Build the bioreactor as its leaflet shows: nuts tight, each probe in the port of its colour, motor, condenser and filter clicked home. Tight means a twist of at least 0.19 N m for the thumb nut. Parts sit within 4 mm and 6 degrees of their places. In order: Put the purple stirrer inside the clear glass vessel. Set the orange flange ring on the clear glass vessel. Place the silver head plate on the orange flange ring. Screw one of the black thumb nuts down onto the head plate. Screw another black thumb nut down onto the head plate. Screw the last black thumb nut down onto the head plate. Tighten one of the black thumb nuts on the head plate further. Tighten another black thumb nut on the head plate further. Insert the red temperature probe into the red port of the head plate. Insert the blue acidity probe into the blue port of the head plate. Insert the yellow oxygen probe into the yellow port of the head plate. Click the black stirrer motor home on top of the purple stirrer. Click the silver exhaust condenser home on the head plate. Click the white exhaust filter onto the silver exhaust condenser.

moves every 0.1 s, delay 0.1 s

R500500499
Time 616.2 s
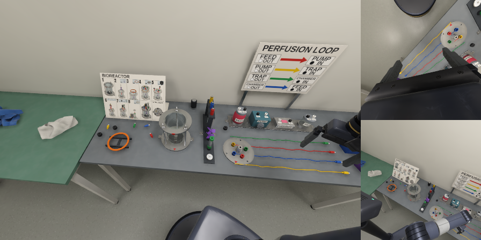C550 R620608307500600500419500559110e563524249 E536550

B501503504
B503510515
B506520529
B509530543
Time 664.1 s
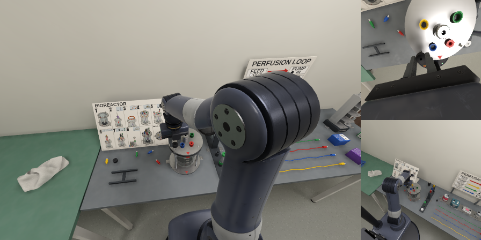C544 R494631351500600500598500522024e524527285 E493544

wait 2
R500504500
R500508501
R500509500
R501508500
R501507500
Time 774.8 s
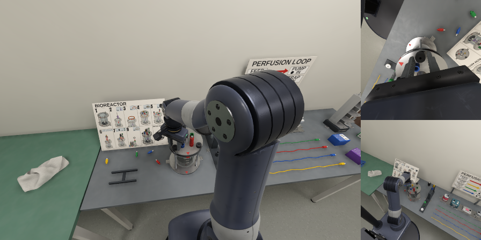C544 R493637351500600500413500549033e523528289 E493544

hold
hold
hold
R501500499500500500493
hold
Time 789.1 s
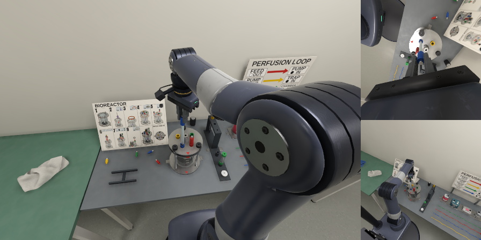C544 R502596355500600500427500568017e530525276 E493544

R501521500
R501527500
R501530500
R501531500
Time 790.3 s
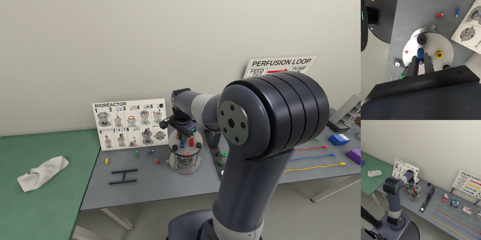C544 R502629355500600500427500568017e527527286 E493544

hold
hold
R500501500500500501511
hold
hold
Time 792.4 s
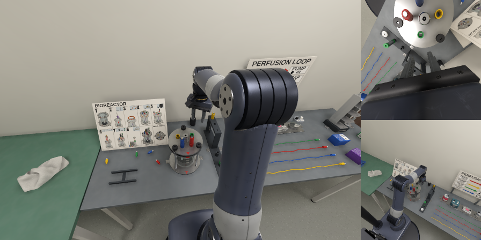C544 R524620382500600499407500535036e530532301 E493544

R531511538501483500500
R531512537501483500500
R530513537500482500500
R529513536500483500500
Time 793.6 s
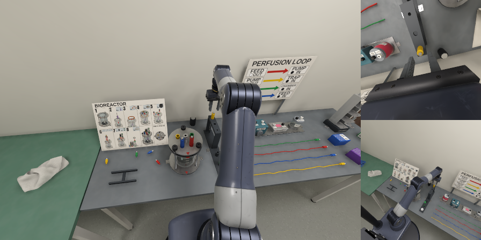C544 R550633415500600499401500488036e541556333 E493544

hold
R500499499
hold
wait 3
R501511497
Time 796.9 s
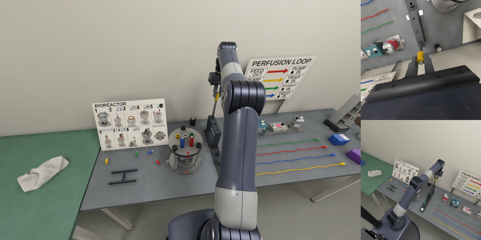C544 R551607415500600500401500488018e541552330 E493544

hold
hold
R494492493500499500500
R486485486500497500500
R476481478500493500500
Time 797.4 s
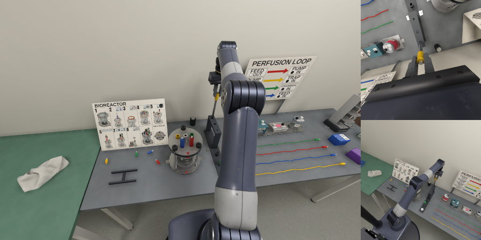C544 R550606414500600500401500487018e540552329 E493544

R469483472500488500500
R465484469500485500500
R463485467500485500500
R463486466500485500500
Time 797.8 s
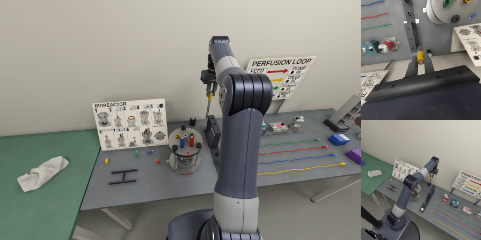C544 R537599403500600500404500472018e535541318 E493544

R463487466500484500500
R462488466500484501500
R462490467499485501500
R462492466499485500500
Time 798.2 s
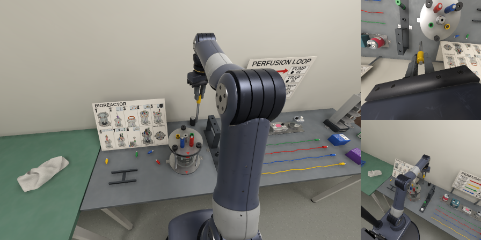C544 R520594389500600501414501450018e530533304 E493544

R463494466500484500500
R467497469500486501500
R471500474500489501500
R479503481500494500500
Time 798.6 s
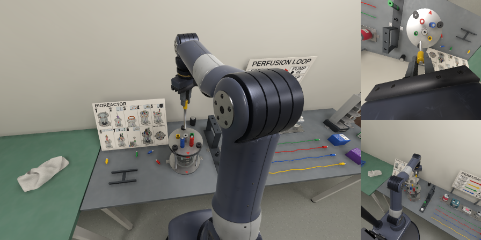C544 R504592375500600500427500432018e526529293 E493544

R487505488500497500500
R494505494
R498504497
R500502499
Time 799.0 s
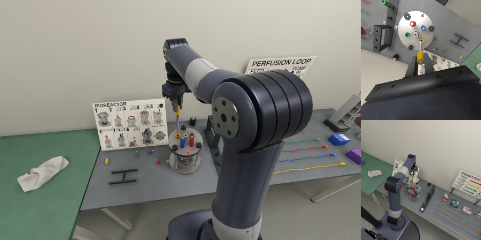C544 R497594369500600500432500427018e525528289 E493544

hold
hold
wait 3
R501504499499500500500
R502509499
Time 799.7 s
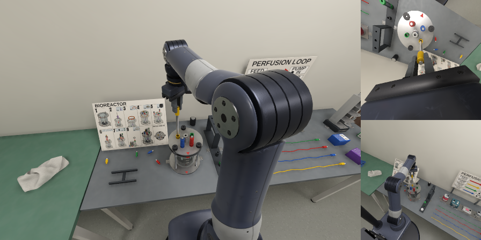C544 R497595369500600500432500427018e525528289 E493544

R502515499
R501519499
R500525499
R500529499
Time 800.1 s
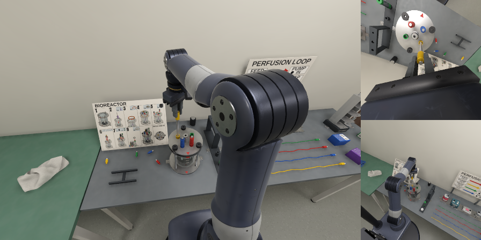C544 R497604369500600499432500427018e525528291 E493544

R501532499
R501532500
R501532500
R501531499
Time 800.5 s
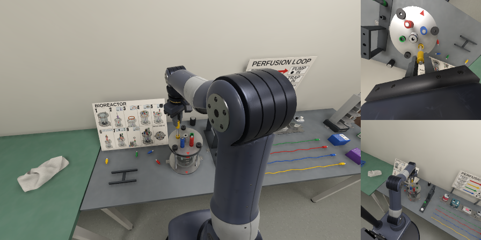C544 R497618369500600499432500427018e524530294 E493544

R501527499
R500521499
R500516499
R501512499
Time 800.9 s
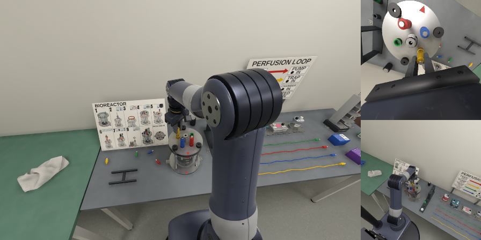C544 R497628369500600499431500427018e522531297 E493544

R501506499
hold
hold
R501501499500500500510
hold
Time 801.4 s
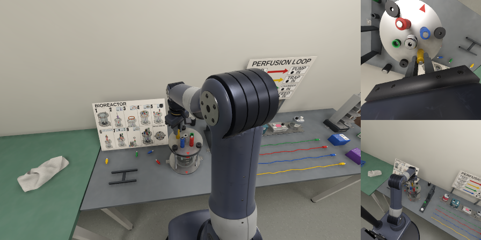C544 R497630369500600500432500427018e522531298 E493544

hold
hold
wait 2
R500487500
R501476501500500500536
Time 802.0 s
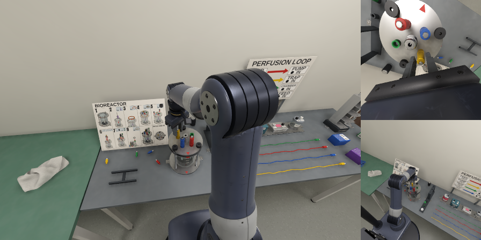C544 R497631369500600499432500427028e522531298 E493544

R503473504
R505478510500501500500
R510490523501505500500
R515503535503509500500
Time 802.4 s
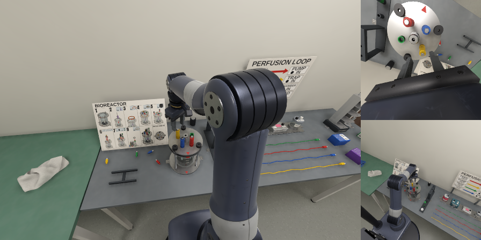C544 R498621371500600500431500427050e523531296 E493544

R517514543504511501500
R518520545505513501500
R518524545505514501500
R518525544505514502500
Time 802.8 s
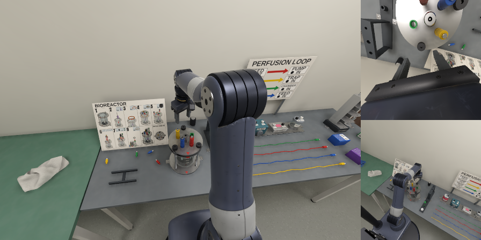C544 R504625388500600504420502439064e523536308 E493544

R517526543505514502500
R517528543505514502500
R517529542505514502500
R517530542505514503500
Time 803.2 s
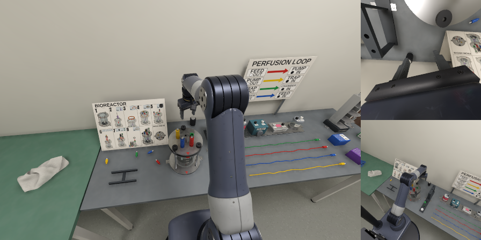C544 R512637407499599511409503458064e525546323 E493544

R516530540505514503500
R515531539505513503500
R513530535505512503500
R512529529504510502500
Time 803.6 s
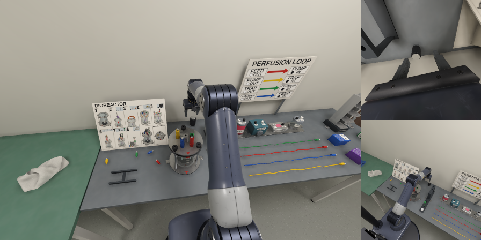C544 R519651425497598518403501478064e527560337 E493544

R509523520503506501500
R505516512
R502510505501501500500
R501506501
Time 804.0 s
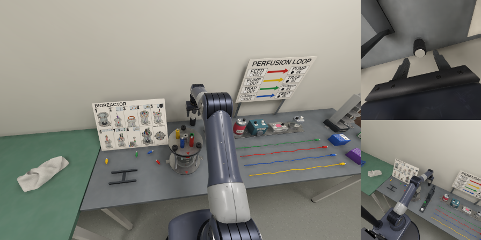C544 R523661435497598521401500487064e529571344 E493544

hold
hold
hold
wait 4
R501509498
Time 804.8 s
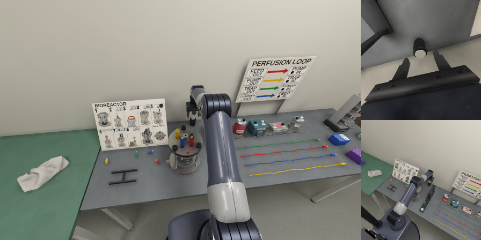C544 R523663435498598522401500488064e529572344 E493544

R502519497501500501500
R502524499
R501522503
R500519504
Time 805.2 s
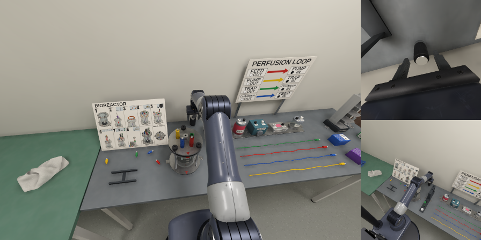C544 R523671435497597522401500488064e529575346 E493544

R499514503
R500507501
hold
hold
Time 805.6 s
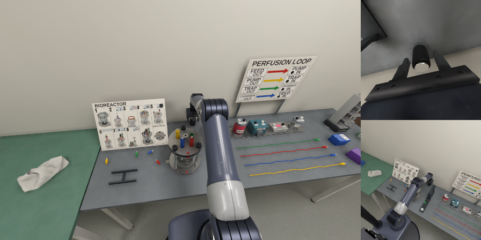C544 R523677437497597522401500488064e529580348 E493544

R500498499500500500460
R500499499500500500460
R500499499500500500460
R500499499500500500460
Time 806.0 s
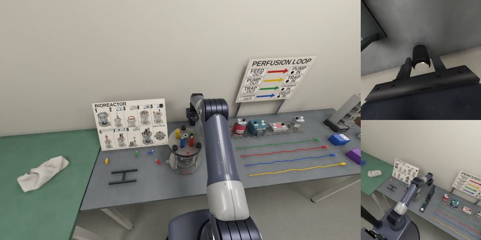C544 R523677437497597522401500488046e529580348 E493544

R500499499500500500460
R500499499500500500490
R501499499500500500490
R501499499500500500490
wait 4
R501489497
R501479495
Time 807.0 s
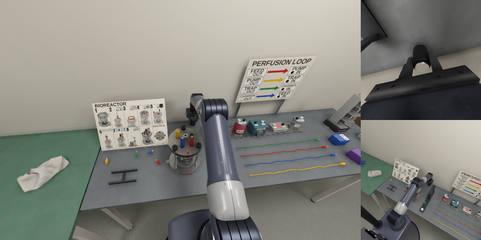C544 R523677436497598522401500488041e529579348 E493544

R501476495
R501481495
R501489497
hold
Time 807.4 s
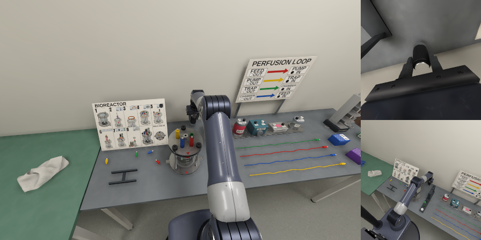C544 R523669435497597522401500488041e529574345 E493544

R500499499
hold
R500496499
R500487496
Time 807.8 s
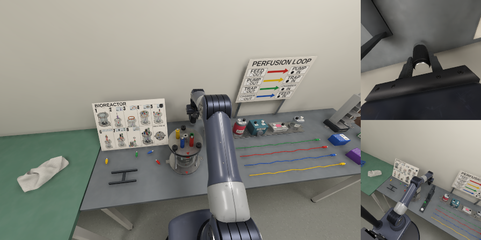C544 R523668435497597522401500488041e529573345 E493544

R499475492
R497465485501499500500
R495460477500498500500
R493458470500498500500
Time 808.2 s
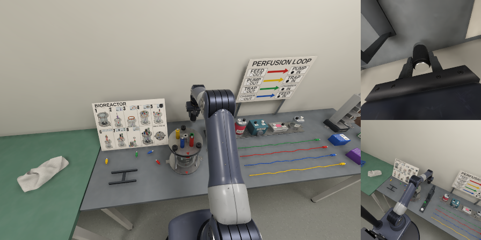C544 R522657430497597523401500487041e529566341 E493544

R493459466500498500500
R492461464500497500500
R492463462
R491465461499498500500
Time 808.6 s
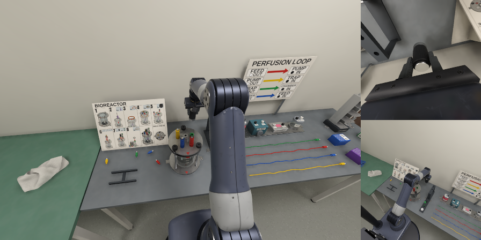C544 R519640416496597523401500483041e528549327 E493544

R491466459500497500500
R491467459500497500500
R491468458500498500500
R490470456500498500500
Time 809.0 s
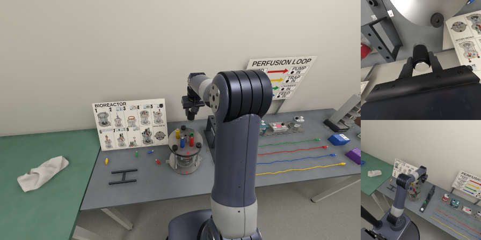C544 R515626399495597523402500480041e528537310 E493544

R490473455500497500500
R490475454499497500500
R490479454499498501500
R490487457500498501500
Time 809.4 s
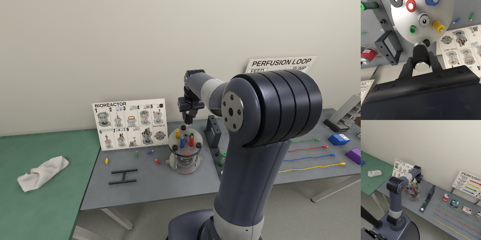C544 R510615379495597522403500476041e529528291 E493544

R491496462500498500500
R494504473
R497509486
R499509495
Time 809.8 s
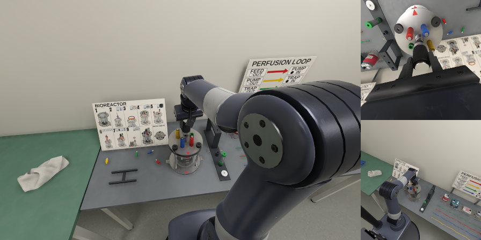C544 R507615365494597522403500474041e531525277 E493544

R500506498
R501502499
R501500500
hold
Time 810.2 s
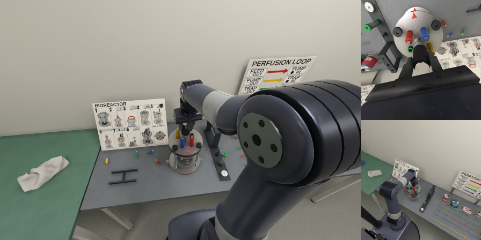C544 R506617365494597522403500474041e531525277 E493544

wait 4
R501502500
R501506500
R501507499
R501507499
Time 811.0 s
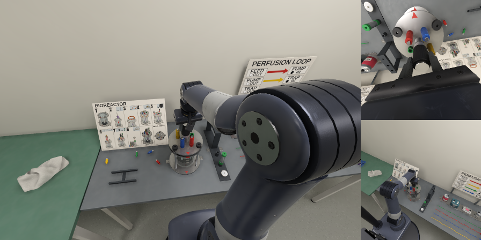C544 R506619365494597522403500474041e531525278 E493544

R501507500
R500506500
R500503500
hold
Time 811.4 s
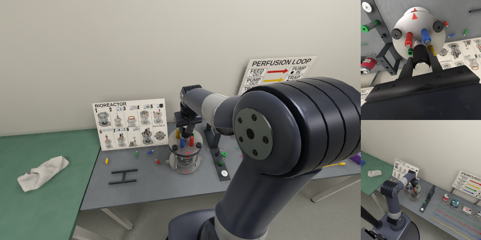C544 R506622365494597522403500474041e530525279 E493544

hold
R500505500
R500509500
R500512500
R500515500
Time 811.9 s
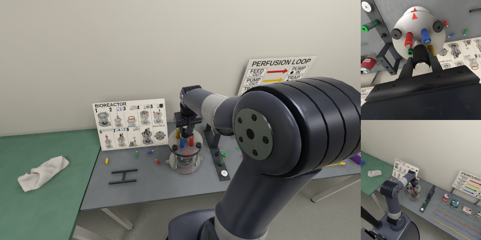C544 R506622365494597523403500474041e530525280 E493544

hold
hold
hold
R500509500
R500505500
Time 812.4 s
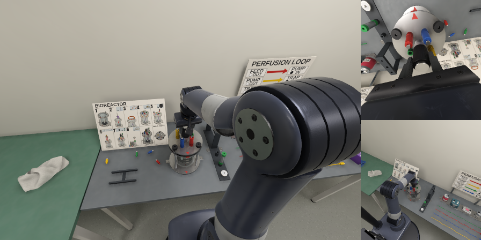C543 R506622365494597523403500474041e530525280 E493544

R500500500
R500496500
R500495500
hold
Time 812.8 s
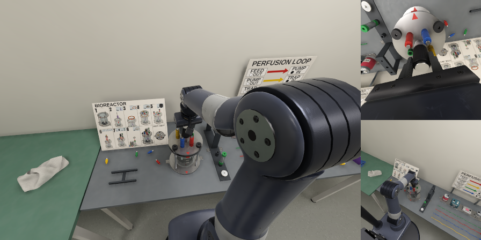C544 R507622365494597523403500474041e530525279 E493544

hold
R500496500499500500511
hold
hold
hold
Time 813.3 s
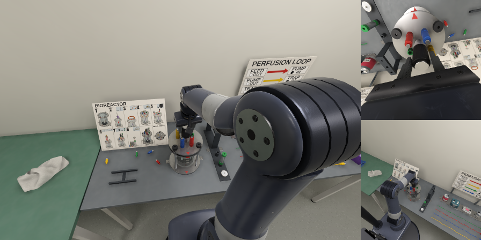C544 R506621365494597522403500474052e530525279 E493544

hold
hold
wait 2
R501488500
R501475500500500500490
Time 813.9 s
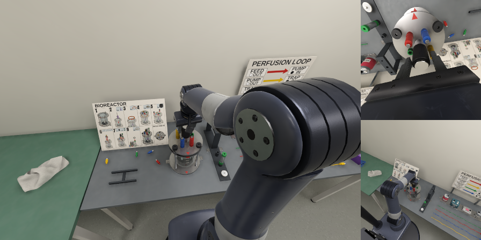C544 R506621365494598521403500474052e531525278 E493544

R505467499500501500500
R511468498
R524481496498503500500
R536498494496505500500
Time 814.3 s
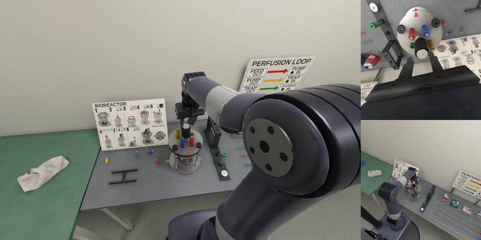C544 R510608364494598521403500475042e533524273 E493544

R543514493495506500500
R546523493495506500500
R545530492495507499500
R543533493495507499500
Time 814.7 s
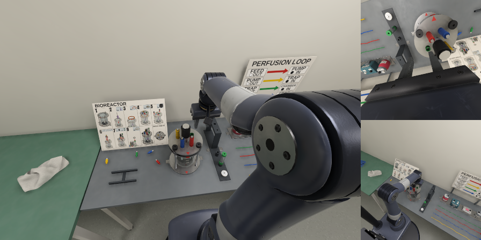C544 R528615361495599514401498484042e534525275 E493544

R541536493495507499500
R539538494495507499500
R537541494495507499500
R533542494495507498500
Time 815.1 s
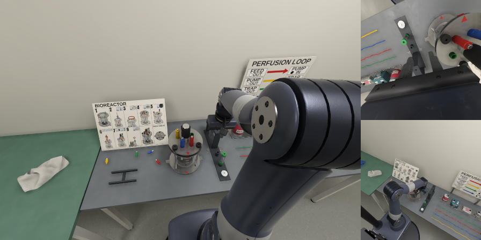C544 R544629359497600508400498494042e536526282 E493544

R527542495495507498500
R521538496496506499500
R513530497498504499500
R507521498
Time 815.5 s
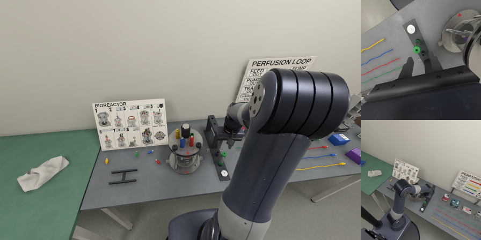C544 R557649356499600500400499505042e542531298 E493544

R503513499
R501508500
hold
hold
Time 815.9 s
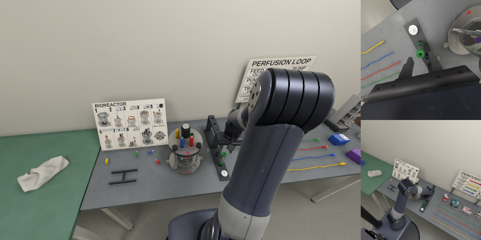C544 R558654356500600500400500505042e543532301 E493544

hold
hold
hold
hold
R500500500
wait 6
R501507498499500500500
R501516497
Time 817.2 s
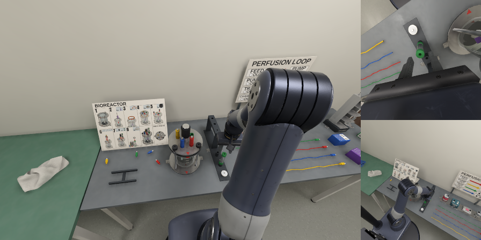C544 R558654356500600500400500505042e543532301 E493544

R501520498
R500519499
R500516499
R500511499
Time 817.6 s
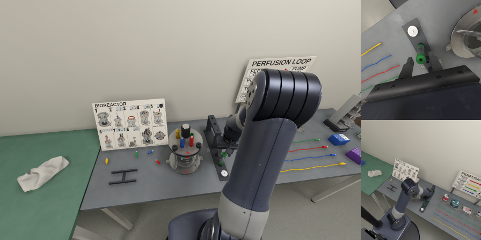C544 R558662356500600499400500505042e545535306 E493544

R500506499
hold
hold
R500499500500500500460
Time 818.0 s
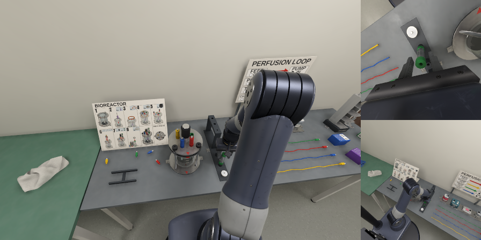C544 R558665355500600499400500505042e545536309 E493544

R500499500500500500460
R500500500500500500462
hold
hold
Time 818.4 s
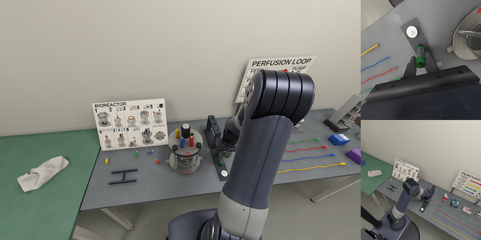C544 R558665355500600499400500505023e545536309 E493544

hold
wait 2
R500489499
R500480499
R501478499
